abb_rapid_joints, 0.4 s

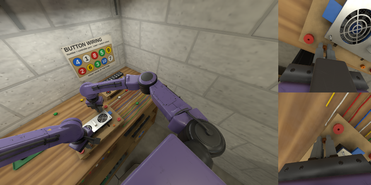R joints 92 18 77 71 -56 -94 -66, 580 -65 56, 0 0 -100, -56 -83 0, 13. L joints 121 21 49 117 -56 -63 124, 395 67 56, 0 0 -100, 46 -89 0, 12. Torso joints 772. Base. Camera 112 -51 629, 53 -44 -72, -63 -77 0
T_ROB_R: MoveAbsJ [91.7,17.6,76.5,70.6,-56.3,-93.6,-65.7], vmax, fine, tool0;
T_ROB_R: g_MoveTo 12.5;
T_ROB_L: MoveAbsJ [121.5,21.5,48.9,117.5,-55.8,-62.9,124.1], vmax, fine, tool0;
T_ROB_L: g_MoveTo 12.3;
Set_torso [772.2];
Set_base [0.0,0.0,0.0];

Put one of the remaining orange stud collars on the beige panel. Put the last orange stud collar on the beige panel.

T_ROB_R: MoveAbsJ [91.5,17.6,76.5,70.6,-56.3,-93.4,-65.9], vmax, fine, tool0;
T_ROB_R: g_MoveTo 0.4;
T_ROB_L: MoveAbsJ [121.3,21.3,48.8,117.3,-56.0,-62.7,124.1], vmax, fine, tool0;
T_ROB_L: g_MoveTo 0.4;
